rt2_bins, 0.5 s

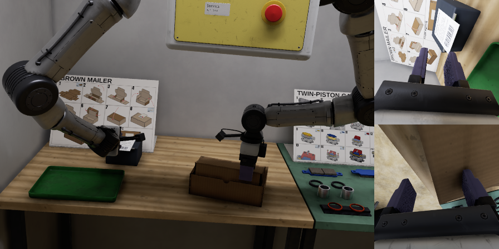R 247 -61 116, 0 1 -100, 99 -10 0, 81. L 314 390 138, 94 9 -34, -34 -3 -94, 30. Base. Camera -938 -27 664, 93 13 -33, 16 -99 6

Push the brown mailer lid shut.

0 125 128 109 128 129 128 37 128 128 128 128 128 128 173 128 128 128
